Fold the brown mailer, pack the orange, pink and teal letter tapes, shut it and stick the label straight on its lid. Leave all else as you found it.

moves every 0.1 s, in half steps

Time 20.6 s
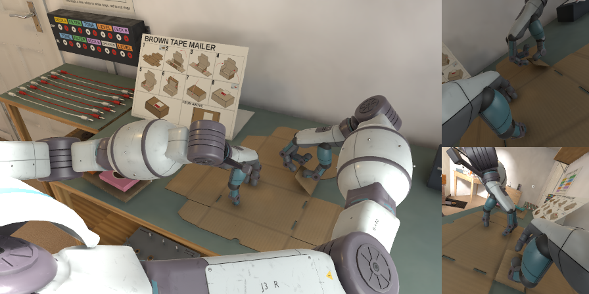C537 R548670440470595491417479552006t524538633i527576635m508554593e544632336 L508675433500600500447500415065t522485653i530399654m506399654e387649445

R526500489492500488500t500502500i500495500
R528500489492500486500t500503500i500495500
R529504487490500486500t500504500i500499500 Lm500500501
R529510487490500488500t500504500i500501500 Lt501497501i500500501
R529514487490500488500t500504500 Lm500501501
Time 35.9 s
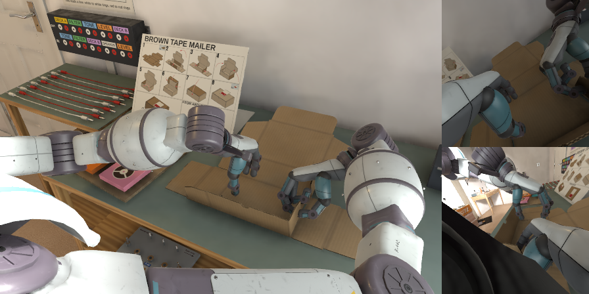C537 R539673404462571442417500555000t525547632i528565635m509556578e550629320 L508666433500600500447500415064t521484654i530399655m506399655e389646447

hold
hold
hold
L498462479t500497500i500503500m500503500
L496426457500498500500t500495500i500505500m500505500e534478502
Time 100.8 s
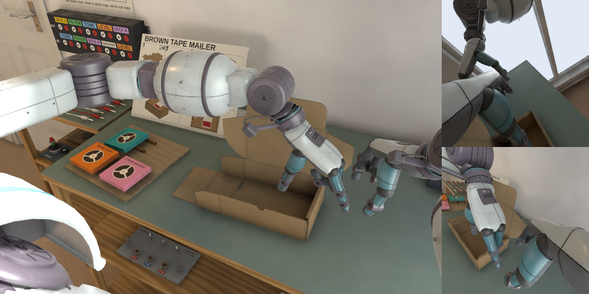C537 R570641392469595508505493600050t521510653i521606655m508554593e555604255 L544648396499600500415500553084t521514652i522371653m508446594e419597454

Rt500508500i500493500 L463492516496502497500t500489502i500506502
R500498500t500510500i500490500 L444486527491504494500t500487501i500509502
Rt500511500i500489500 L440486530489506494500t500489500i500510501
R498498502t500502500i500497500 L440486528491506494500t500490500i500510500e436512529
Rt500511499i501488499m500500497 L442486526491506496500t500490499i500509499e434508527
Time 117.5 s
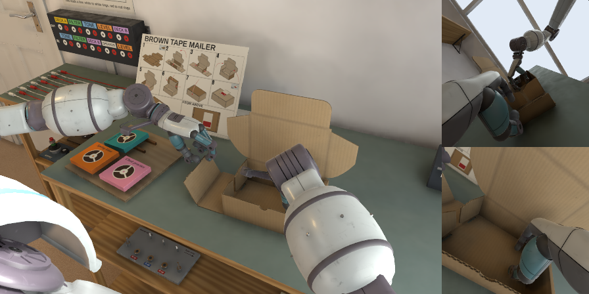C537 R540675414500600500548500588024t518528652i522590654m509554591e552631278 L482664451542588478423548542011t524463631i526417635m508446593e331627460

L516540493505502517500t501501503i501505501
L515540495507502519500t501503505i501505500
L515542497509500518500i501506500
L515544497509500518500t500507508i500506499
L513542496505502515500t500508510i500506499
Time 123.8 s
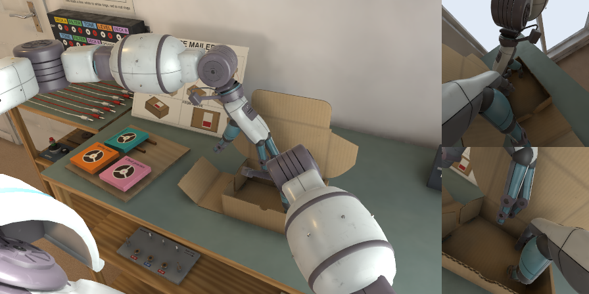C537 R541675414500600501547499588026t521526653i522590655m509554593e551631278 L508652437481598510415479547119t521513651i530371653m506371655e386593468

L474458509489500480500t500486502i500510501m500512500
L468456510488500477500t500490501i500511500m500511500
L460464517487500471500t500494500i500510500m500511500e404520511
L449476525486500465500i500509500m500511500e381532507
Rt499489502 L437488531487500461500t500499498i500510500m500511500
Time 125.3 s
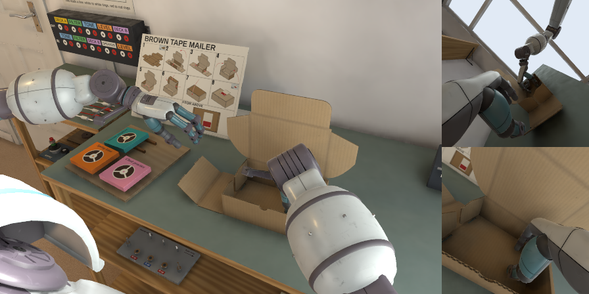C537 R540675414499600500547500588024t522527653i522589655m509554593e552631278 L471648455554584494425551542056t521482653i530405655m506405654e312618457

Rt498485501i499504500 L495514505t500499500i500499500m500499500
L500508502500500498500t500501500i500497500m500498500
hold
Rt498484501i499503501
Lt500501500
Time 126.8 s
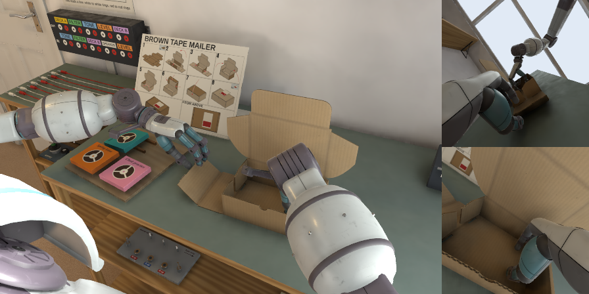C537 R540674414499600500547500588029t521523654i522591655m509554593e552631279 L475666454549583473428556540034t522469653i530415654m506414654e323632455

Rt499491500 L525526488t500501500i500499500m500500501
L520522491i500499500
L513514494t500501500m500499500
Rt499492500 L508508499
Rt499493500 L504504501
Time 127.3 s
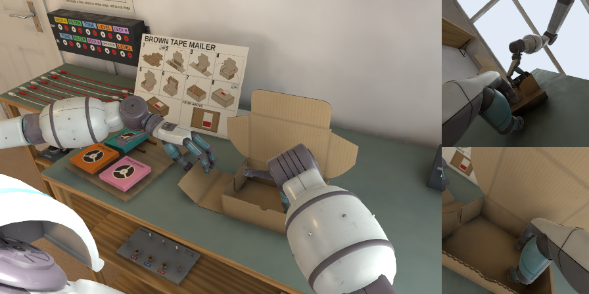C537 R540675414500600500547500588030t521523653i522591655m509554593e552631278 L479670452549583473427556540036t521470653i530414654m506414655e326635454

Rt499493501
Rt499494501
hold
Rt500495501 L504502501501500504500t500497500i500502500m500504500e501486508
L506500499503500507500t500496500i500504500m500505500e505476515
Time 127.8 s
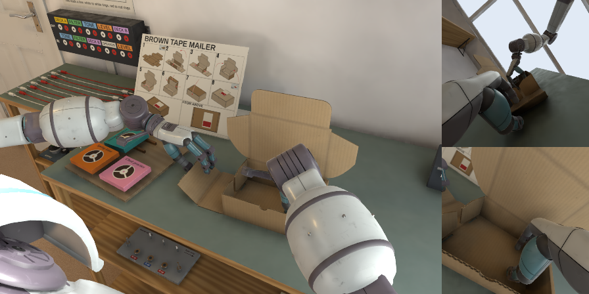C537 R540675414500600500547500588029t521523653i522592655m509554593e552631278 L479670451548584474426554541033t521469653i530415654m506415655e326634455

Rt500496501 L508496499504500509500t500496500m500505500e509474516
L509496497506500511500t500497500i500504500m500505500
Rt500496501i500502501 L509496497506500511500t500497500i500504500m500505500
Rt500497501 L508498499506500511500t500497500i500504500m500505500
Ri500501500 L508498499506500511500t500497500i500504500m500505500
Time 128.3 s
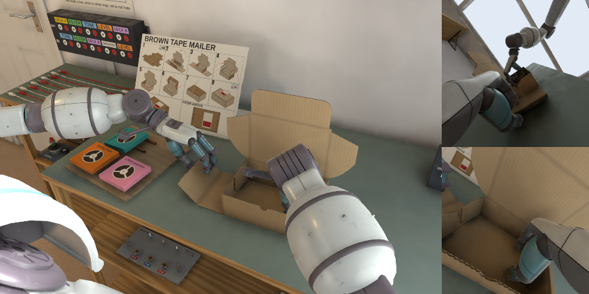C537 R540674414500600500547500589029t521524654i522592655m509554593e552631278 L480669451539589479422545543021t522464653i530422654m506423655e329628459

L511496498504500511500t500496500i500504500m500505500
Rt500497500 L511498498504500511500t500496500i500504500m500505500
Rt500498500 L508498499506500511500t500502500i500504500m500505500
L506498499504500509500i500504500m500505500
Ri499500500 Li500504500m500505500
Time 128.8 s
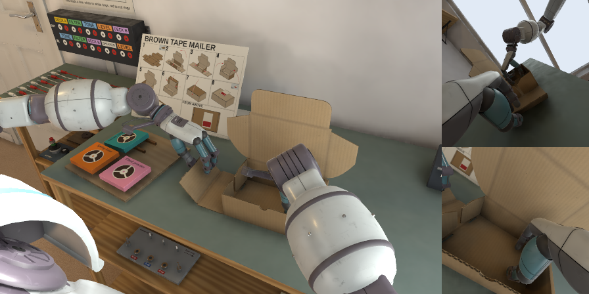C537 R540675414499600500547500589029t521524653i522592654m509554593e552631278 L481668450531593483418536545014t522464653i530428654m506431655e333622462

Rt500499501 Li500504500m500505500
Li500505500
Rt501500501 Li500505500
Ri500499500 Li500505500
Lt500491498i500503498m500503498
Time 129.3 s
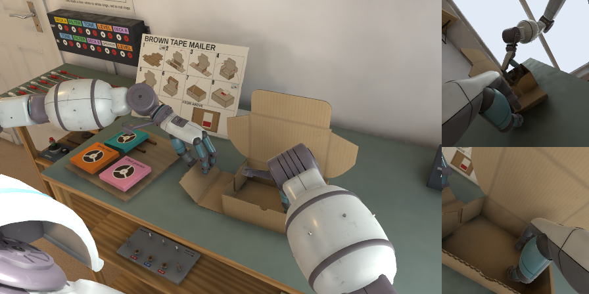C537 R540675414499600500546501589029t521524654i522592655m509554593e552631278 L481668450531593483418536545009t522465653i530435655m506436655e333622462

Ri500498501 Lt500497500i500501500m499500500
Rt501500500 Lt500496500i500501500m500501500
Rt501501500 Lt501488497i500508497m500503498
Ri500498500 Lt502476492i499517493m501508496
Lt503472490i499518492m501510495
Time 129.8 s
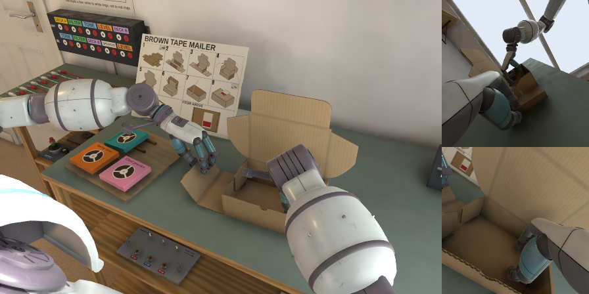C537 R540674414500600501546500589029t521524654i522591655m509554593e552631278 L481668450532593483418536545000t522457652i530438653m506438653e333622462

Rt501502500 Lt503474490
L504506503i500518492m501510495
Ri500498499 L503506505t504474490
hold
Rt501503499i500497499
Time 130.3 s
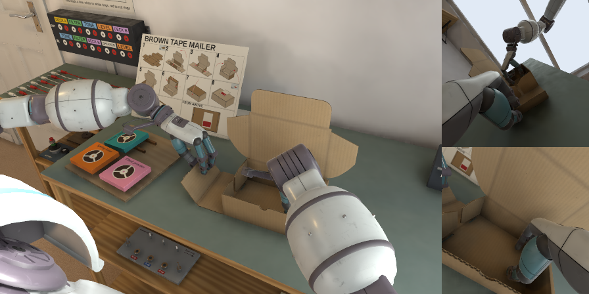C537 R540675414499600500546500589029t521524653i522592655m509554593e552631278 L481668450532593482418536545000t523457652i531439654m507439654e333622462

hold
L502500500502502502500
Rt501504500 L507490497504500509500
Ri500496500 L515478495507500516500
Rt501505500 L520470491511500520500
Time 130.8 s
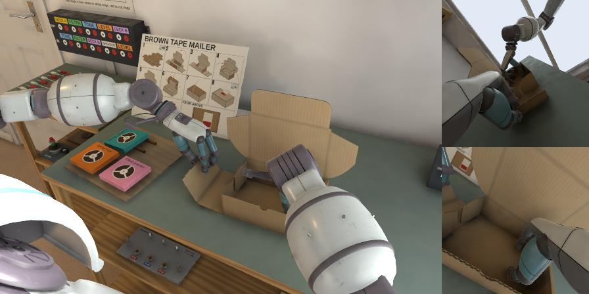C537 R540675414500600500546500589029t521523653i522592654m509554593e552631278 L483665450525596486416529546000t523457652i531439654m507439653e336619464

L525468488513500521500e546444525
Rt501506500 L529464485511500520500e555444524
Ri500496500 L533462484510502522500
Rt501507500i500495500 L540462479512502523500
L547462476514500523500
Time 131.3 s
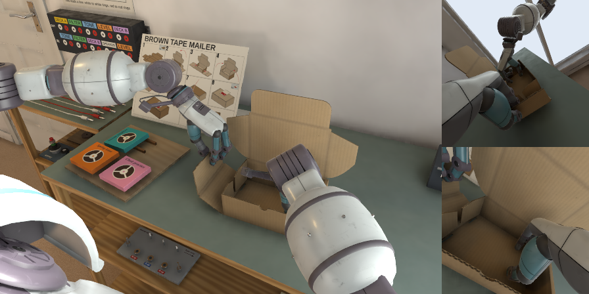C537 R540675414500600500546500589029t521523653i522591655m509554593e552631278 L490656446506600497413507548000t523457652i531439654m507439654e351605470

L552466473512500525500
Rt502508500 L556470470512500525500e601446504
L559478468512500523500e602448498
L557484468513500521500e595456493
Rt502508500 L550492472509500518500e583470489
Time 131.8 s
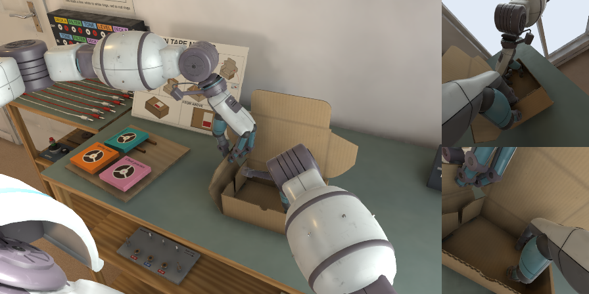C537 R540674414500600500546500589028t521524654i522591655m509554593e552630278 L503649439486599508413484547000t523456652i531439654m507439654e376593470

Rt502509500 L543496477506500513500e567478488
Ri501495499 L530502483504500509500
Rt502509499 L521502487
L512504492500502502500
L507504495
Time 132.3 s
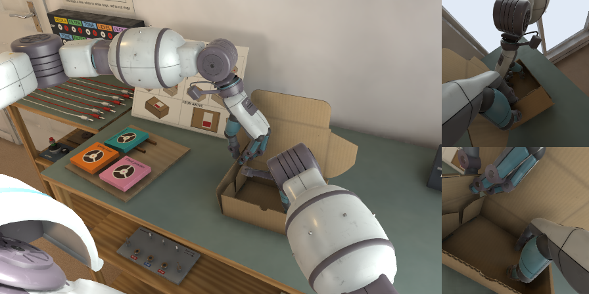C537 R540675414499600499546501589026t521525654i522588654m509554593e552630278 L508649436480597511415477547000t523456652i531439654m507439654e388589468

Ri500498500 L505504497500500500500
hold
Ri500499501
Rt502508499
Ri499500500 Lt501483494i498512494m500507496
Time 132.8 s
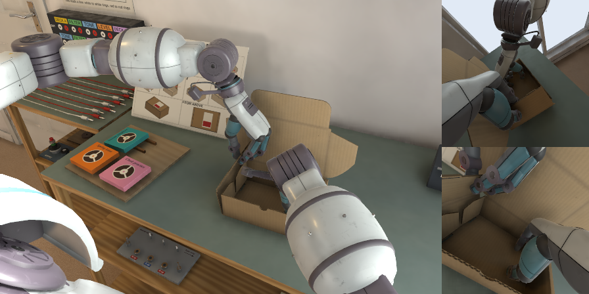C537 R540674414499600500546500589026t521525654i522588655m509554593e552630278 L508649436480597512415476547000t523456652i531439654m507439654e388589468

Rt501508498i499501500 Lt500494498i499505498m500502499
Rt502508498 Lt500501500i500499500m500499500
Ri500502500
Ri499503500 Li500499500m500499500
Ri499503501 Lt501500500
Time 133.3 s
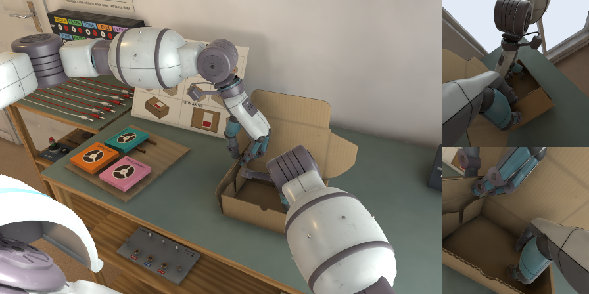C537 R540675414500600501546500589023t522528652i522589654m509554593e552630278 L508649435480597511415477547001t522459652i531437654m508437654e388589468

Rt501505500i499503501 Lt501502500i501495501m500497500
Rt501504500i499504501 Lt501507500i500491501m500491500
Rt501503500 Lt500512500i499488500m499489499
Ri499505501 L503502505t499504500i499495499m499494500
Rt501502501 L490490508494500491500t499504501i499495500m499494501
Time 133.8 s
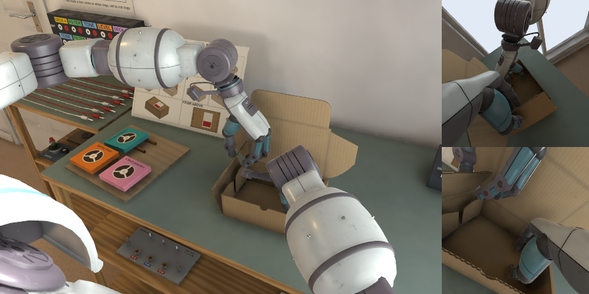C537 R540675414500600501546499589023t522528652i522588655m509554593e552630277 L508648435481598511415478547022t522469653i530426654m507426654e388589468

Ri499506501 L473474515487500479500t499504501i500494500m499493501
Rt500501501 L457468525485500469500t499509500i500490500m499490500
Ri499507501 L448472529484500465500t500510500i500489500m500489500e377534514
Rt500499500 L441484534485500461500t500508500i499489500m500489500e363546506
L436494539485500457500t500507500i499489500m500489500e353558494
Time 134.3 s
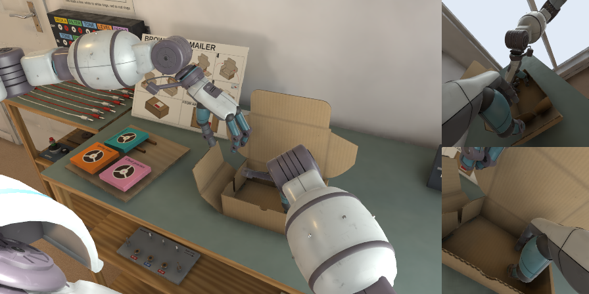C537 R540675414499600501546500589022t522528653i522588655m509554593e552630278 L496641441512599499413511548048t521480653i530411654m506411655e360597471

Rt500498500i498508500 L429504542487498457500i500492500m500492500e351560483
Rt500498500i498509500 L427510542491496460500t500502500e359560472
Rt500497501 L427516542494496464500t501500500e368550466
Ri498509501 L429522542496496469500t501498500e381542460
Rt500496501 L438528538496496475500t500497500e401538462
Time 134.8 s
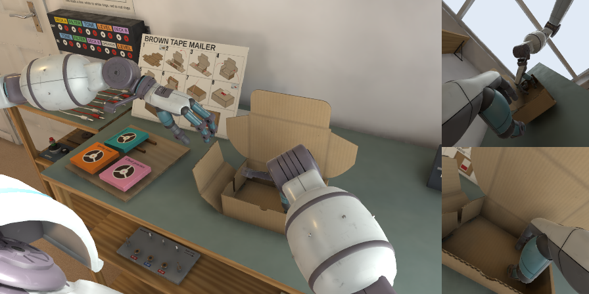C537 R540675414499600500546500589025t521528653i522592655m509554593e552630278 L477643451545589494421543544056t522482653i530405655m506405655e324610464

L450532530498496479500t500497500e423536464
Rt500495501i499506501 L465534522497498485500e446532470
L476532518498498489500
Rt500494501i499505500 L488526512497500493500
L495518507499500496500
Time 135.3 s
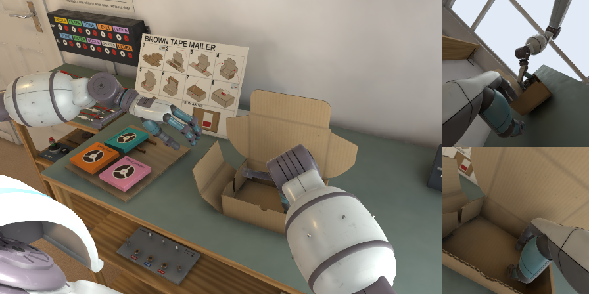C537 R540675414500600501546500589026t521527653i522592655m509554593e552631278 L469649455555583493426553541054t522480653i530405655m506405655e311618457

Rt500494501
Rt500494501
Rt500493501i499504501
hold
Ri499503501 L502506502
Rt500493501 L493524505
L482546509
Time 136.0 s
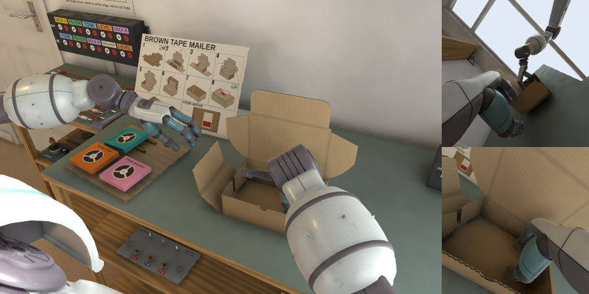C537 R540675414500600501546500589026t522526653i522592655m509554593e552631278 L468651455555583494426553541054t522480653i530405655m506405655e309620455

Rt500492501i499503500 L484558507498498500500
L495560503496498499500e496524487
L515552495496500499500
L533538488494502499500
Rt500492501 L546518480492504497500
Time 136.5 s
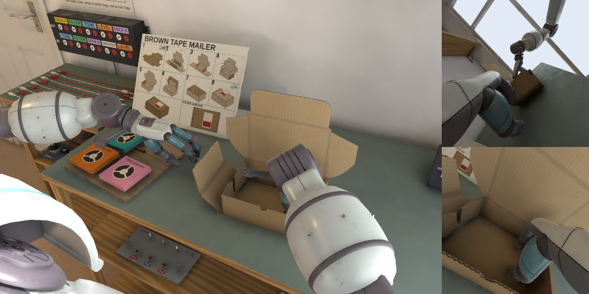C537 R540675414500600500546500589026t522526653i522591655m509554593e552631278 L469664454556582491426555539054t522480653i530405655m506405655e310627453

L553500477491504494500
Rt500491501i499503500 L558492474489504494500e548526507
L558490474487506494500e550526505
L557488476487506494500e553530501
Ri500502501 L557488476485508493500e555534498
